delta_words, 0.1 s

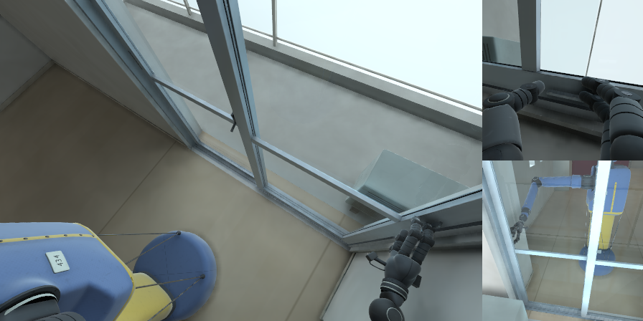R 400 795 72, 55 24 80, 11 -97 22, 66, tips 0 -45 177, 15 44 178, -15 43 178. Camera 1739, -14 91 39, 99 16 0

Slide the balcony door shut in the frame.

R left 5 away 1 tipaway 1 cw 1 tipleft 2 open 2t500500500i500500500m500504501
